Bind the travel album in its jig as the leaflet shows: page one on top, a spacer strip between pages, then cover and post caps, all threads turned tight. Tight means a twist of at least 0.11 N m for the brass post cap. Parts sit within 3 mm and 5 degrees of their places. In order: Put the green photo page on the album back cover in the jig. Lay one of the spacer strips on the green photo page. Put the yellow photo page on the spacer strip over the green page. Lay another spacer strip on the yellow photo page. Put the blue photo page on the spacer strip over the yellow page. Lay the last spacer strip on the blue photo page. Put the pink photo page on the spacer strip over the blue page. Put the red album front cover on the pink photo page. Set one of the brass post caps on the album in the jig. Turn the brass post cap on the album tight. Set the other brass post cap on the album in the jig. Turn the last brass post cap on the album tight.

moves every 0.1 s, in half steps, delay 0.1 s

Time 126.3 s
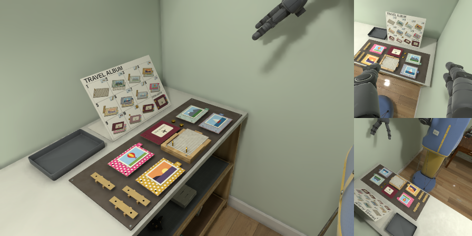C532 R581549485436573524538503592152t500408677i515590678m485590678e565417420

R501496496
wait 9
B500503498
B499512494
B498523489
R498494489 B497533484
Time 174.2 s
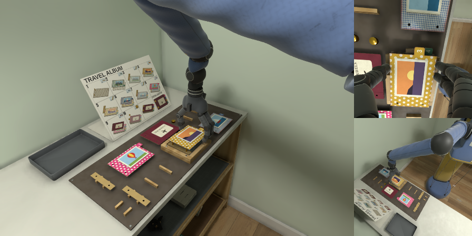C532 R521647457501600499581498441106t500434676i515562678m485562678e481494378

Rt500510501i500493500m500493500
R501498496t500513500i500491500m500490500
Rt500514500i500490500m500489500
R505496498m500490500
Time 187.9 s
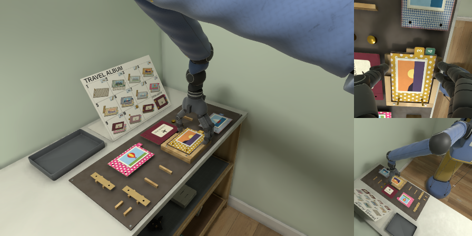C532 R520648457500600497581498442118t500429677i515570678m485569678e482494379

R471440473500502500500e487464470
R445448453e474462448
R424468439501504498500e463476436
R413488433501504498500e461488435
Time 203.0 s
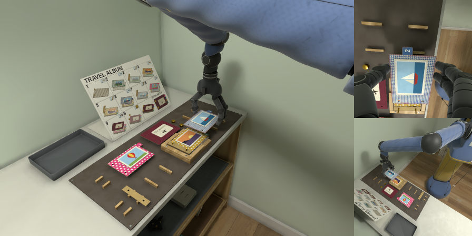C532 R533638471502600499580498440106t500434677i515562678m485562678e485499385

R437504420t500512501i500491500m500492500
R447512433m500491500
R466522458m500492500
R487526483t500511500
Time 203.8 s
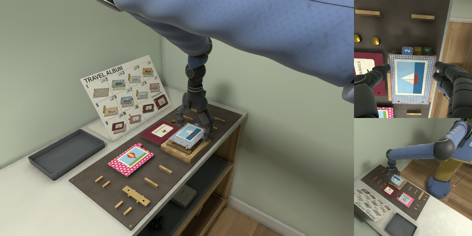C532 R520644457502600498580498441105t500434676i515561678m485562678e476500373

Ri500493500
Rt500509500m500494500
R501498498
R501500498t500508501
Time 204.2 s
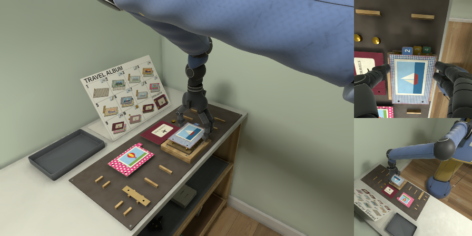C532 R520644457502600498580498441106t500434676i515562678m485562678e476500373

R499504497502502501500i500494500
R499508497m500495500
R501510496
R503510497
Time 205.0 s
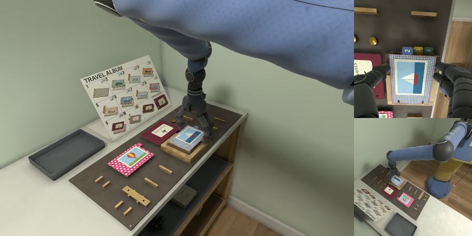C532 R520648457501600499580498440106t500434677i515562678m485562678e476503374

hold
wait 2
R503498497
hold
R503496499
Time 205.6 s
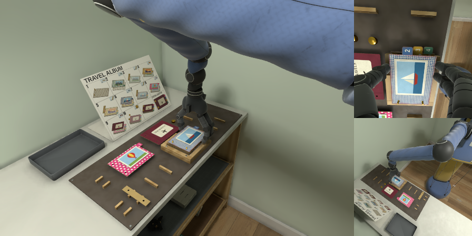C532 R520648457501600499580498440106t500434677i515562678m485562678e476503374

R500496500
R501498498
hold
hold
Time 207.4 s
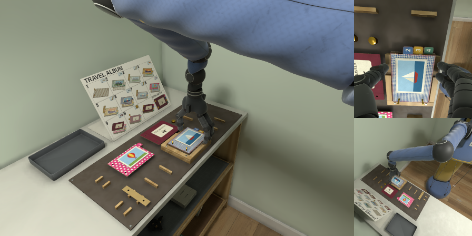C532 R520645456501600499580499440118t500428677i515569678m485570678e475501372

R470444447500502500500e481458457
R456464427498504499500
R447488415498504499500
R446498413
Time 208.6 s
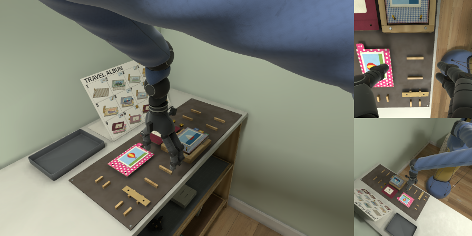C532 R485638404501600499575499434118t500428677i515569678m485570678e456487320

R446496413498504499500
R446496413
R448500414500502500500
R457518425500502500500
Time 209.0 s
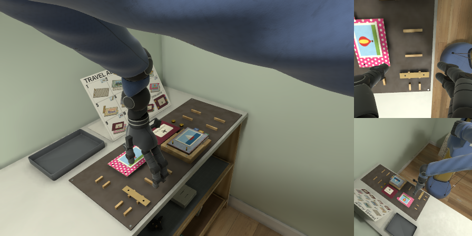C532 R473638386502600499574498432118t500428677i515569678m485570678e454485300

R466534446
R483538471497502501500e492524497
R495530490e495518515
R501514498
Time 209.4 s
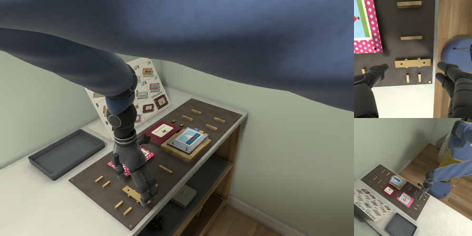C532 R468646379502600498573498431118t500428677i515569678m485570678e453490296

hold
hold
hold
hold
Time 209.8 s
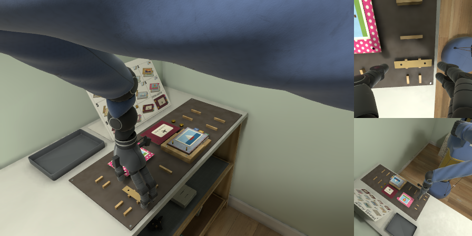C532 R468646378501600498573498431118t500428677i515569678m485570678e453490296

R499516496
R496532492
R498534493
R499526496
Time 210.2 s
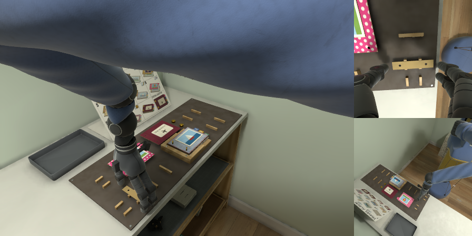C532 R467652378502600498573497431118t500428677i515569678m485570678e452494297

R503514499
R503502499
hold
hold
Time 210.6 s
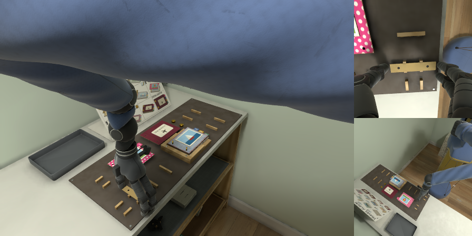C532 R468654378501600498573498431118t500428677i515569678m485570678e451496297

Rt500507500i500496500m500496500
Rt500508500i500495500m500495500
Ri500495500m500495500
Rt500502500i500495500m500495500
Rt500496500i500499500m500499500
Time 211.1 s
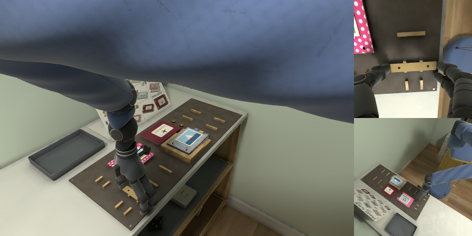C532 R468654378501600498573498431107t500435676i515565678m485565678e451496297

Rt500500501i500497500m500498500
Rt500505501i500495501m500496501
Rt500511500i500491500m500492500
R501492498m500493500
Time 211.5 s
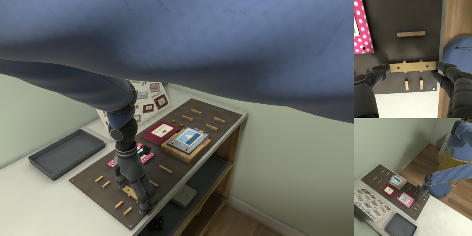C532 R468654378501600498573498431105t500435677i515563678m485561678e451496297

R501474498i500490500m500494500
R503452499
R509430510t500504500i500491500m500499500e510454501
R519422524t500502501i500492501m500502500e513448517
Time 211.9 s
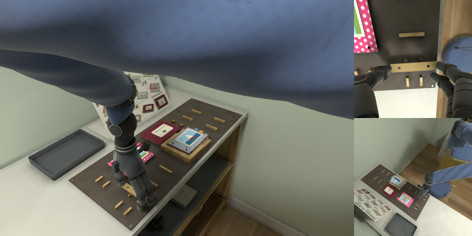C532 R468647378501600499573498431100t500437677i515564678m485554678e453489295

R533444550i500493501m500503500e510468550
R548474574t500502500i500494501m500504500e505496580
R555494585i500495500e505510593
R554498587t500502500i500496500e507514594
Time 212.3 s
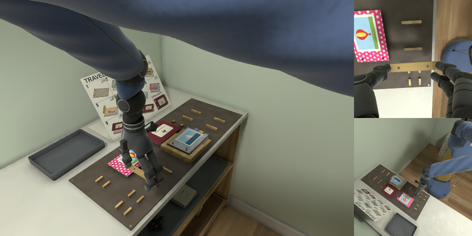C532 R476638391501600498573498431103t500435677i515563678m485557678e455485310

R553496585m500502500e510512591
R555494583t500502500e514514592
R557496584t500502500e517516591
R555496585e520518592
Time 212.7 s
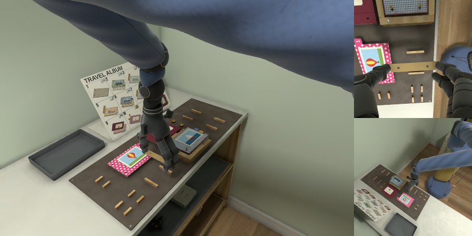C532 R488638410501600498573498431104t500434677i515563678m485559678e458487329

R555498585e523520591
R553500583e524522587
R547510572e523528578
R538518556e520532564
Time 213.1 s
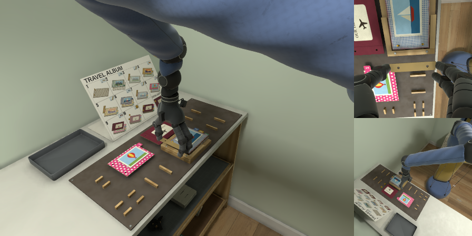C532 R500639429501600498573497432104t500434677i515563678m485559678e464491348

R522524529e509534539
R509524510e503530522
R501514498e500520511
R501502498e502508507
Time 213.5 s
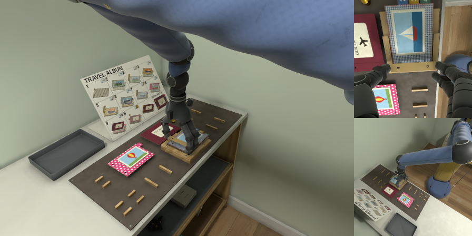C532 R504644435501600498573497432104t500434677i515563678m485559678e465496353

hold
R503496499502500501500
hold
hold
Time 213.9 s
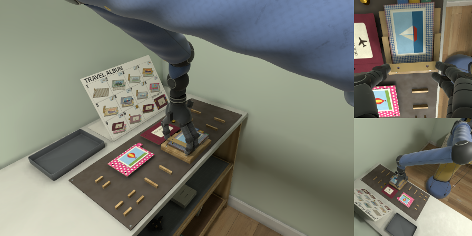C532 R504645435501600499573498431104t500434677i515563678m485559678e465496353

R501504498
R501510498
R503512497
R503508497
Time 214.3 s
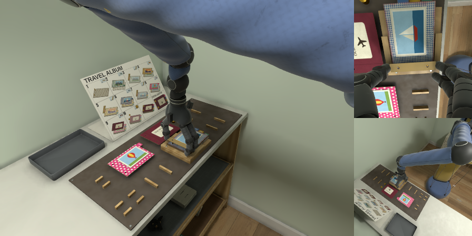C532 R504646435501600499573498432104t500434677i515563678m485559678e465497354

R501504496
R501500498
R501498498
R501498498
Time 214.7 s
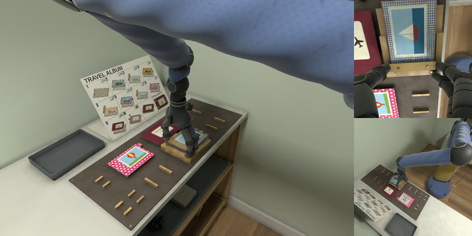C532 R504648435501600499573498431104t500434677i515563678m485560678e465498354

R499498496
Rt500503500
R501498496500500500500
R503498497m500499500
R503498499
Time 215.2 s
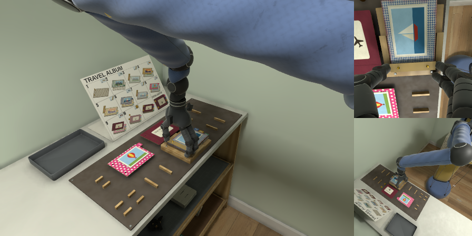C532 R504648435501600498573498432104t500434676i515563678m485560678e465498354

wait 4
Rt500501500i500498500
Rt500499500i500499500
Rt500498500i500501500m500502500
Rt500497500i500503500m500503500
Rt500496500i500505500m500505500
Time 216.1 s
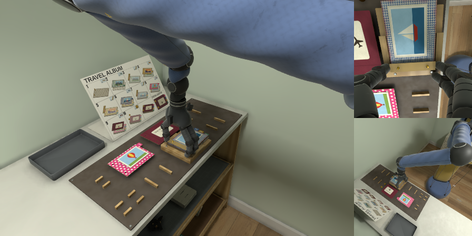C532 R504648435501600498573498431107t500432676i515564678m485560678e465498354

Rt500494500i500506500m500510500
Rt500496500i500504500m500511500
Rt500499500m500510499
hold
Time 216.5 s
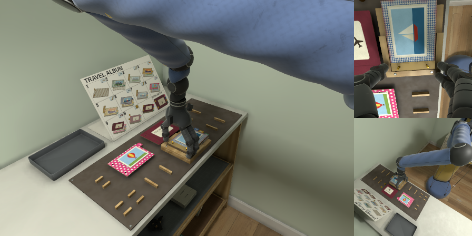C532 R504648435501600498573498432120t500428676i515569678m485571678e465499354

Rm500499500
hold
hold
Rm500498500
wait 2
R499474497
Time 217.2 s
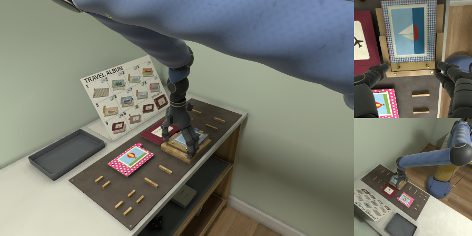C532 R504648435501600499573498432119t500428676i515569678m485570678e465498354

R492452497500498500500
R462448493500496500500t500501500
R430456488500494500500
R407472486501492498500e489486466
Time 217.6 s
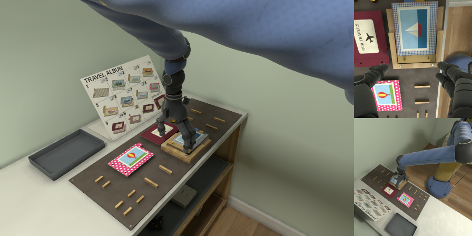C532 R495639434501600499575498434118t500429676i515569678m485569678e464492348

R398488487500492500500
R395496486500492500500
R401502486500492500500
R415516487501492503500
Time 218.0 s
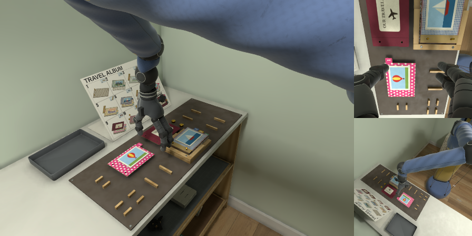C532 R472638432502600498579497438118t500429676i515569678m485569678e461492340

R438532491501494503500
R467536492
R489528496
R501514498
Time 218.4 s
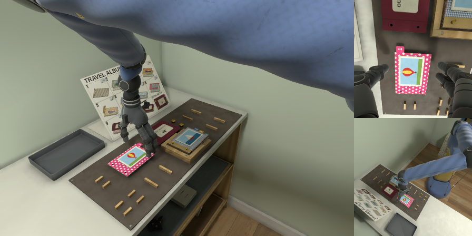C532 R463646431502600499580498440118t500429676i515569678m485569678e459498339

hold
hold
hold
R501514496
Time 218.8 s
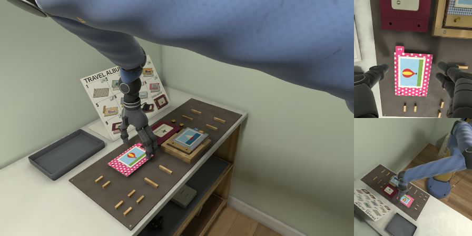C532 R463646431501600499580498440118t500429676i515569678m485569678e459498339

R499532496e502530520
R499536496e502532520
R501528498e501528515
R501514496
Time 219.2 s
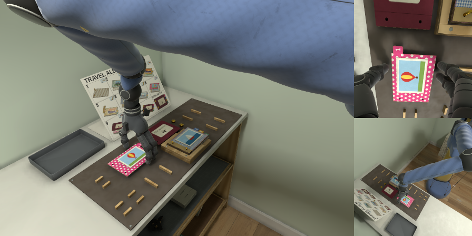C532 R463654431502600499580498440118t500429676i515569678m485569678e459503341

R501500496
hold
hold
Rt500504500i500496500m500496500
Rt500505500i500495500m500495500
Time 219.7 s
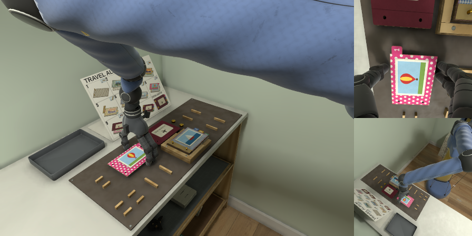C532 R463655431501600499580498440118t500429676i515569678m485569678e459503341

Ri500495500m500495500
Rt500503500i500495500m500495500
Ri500496500m500496500
Rt500500501i500498500m500498500
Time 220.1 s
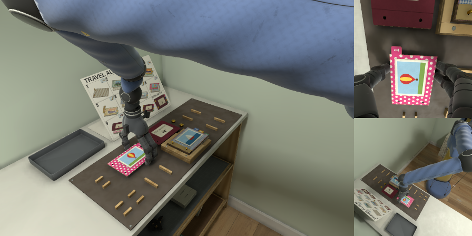C532 R463655431501600499580498440108t500433676i515564678m485564678e459503341

Rt500505501i500495501m500495501
Rt500511501i500492501m500492501
R501492498t500512501i500492501m500491501
R501472498t500514500i500490500m500489500
R504448499i500489500
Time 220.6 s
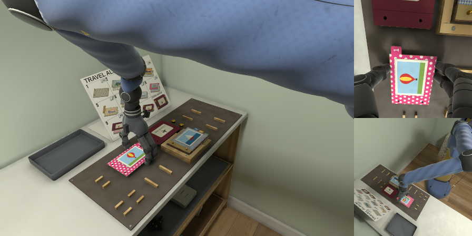C532 R463652431501600499580498440105t500435677i515562678m485562678e459502341

R520426505
R538418513
R565444527
R590478540t500512500i500491500m500491500e522496557
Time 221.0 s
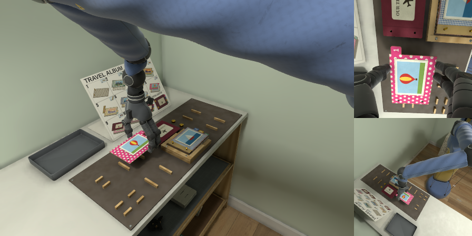C532 R471638434501600499580499440105t500434677i515562678m485562678e461493341

R602496549t500511500e527506569
R600498546t500510500i500492500m500492500
R601498544i500493500
R600496542t500509501m500493500
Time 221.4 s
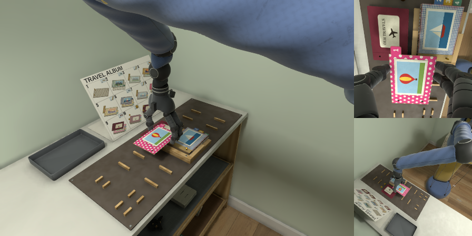C532 R493638444501600499580498441105t500434676i515562678m485562678e466494354

R601494544501500498500i500494500m500494500
R599496544
R590506540t500508500e538520571
R577514534
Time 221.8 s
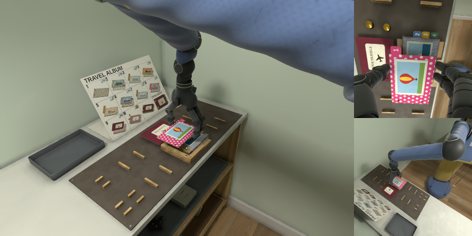C532 R514639454502600499580498441106t500434677i515562678m485562678e474496368

R546522519t500509500
R520526505t500508501
R503514499
hold
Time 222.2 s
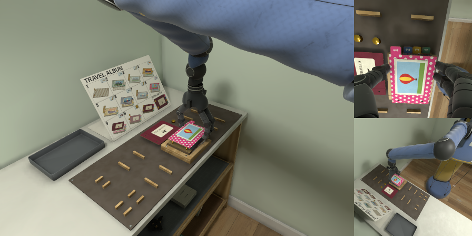C532 R521644457502600499580498441106t500434677i515562678m485562678e476501373

R501496496
hold
hold
R499496497501500503500
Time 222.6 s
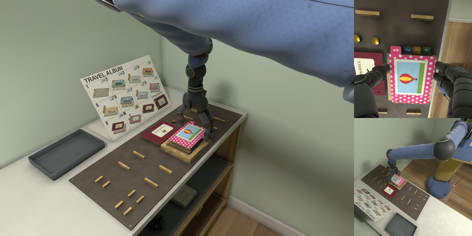C532 R521644457502600499580498440106t500434677i515562678m485562678e476501373

R499498497
R499504497
R501510498
R503510499
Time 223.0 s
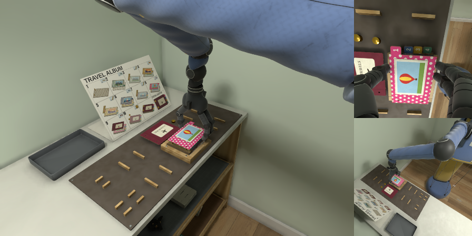C532 R520645457501600499580499440106t500434677i515562678m485562678e476502373

R503506497
R501504496
hold
R501498498
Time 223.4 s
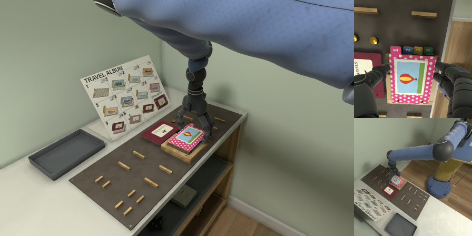C532 R520647457501600499580499440106t500434677i515562678m485562678e476503374

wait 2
R501496496
hold
R503496497
R503498499
hold
R501498498
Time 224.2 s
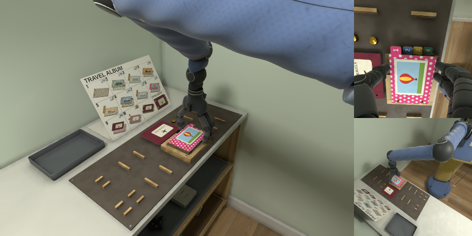C532 R520648457501600499580499440106t500434677i515562678m485562678e476503374

hold
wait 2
R501498498t500505500i500497500m500497500
R501500498t500499500i500500501m500500501
Rt500498500i500501500m500502500
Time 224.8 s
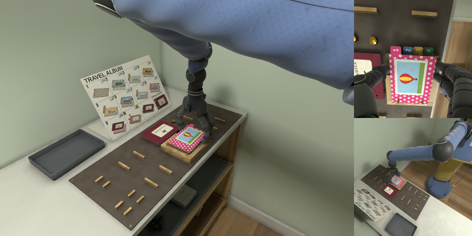C532 R520648457501600499580499440107t500433677i515562678m485563678e476504374

Rt500497500i500503500m500503500
Rt500497500i500504500m500504500
Rt500496500i500507500m500506500
Rt500498500i500505500
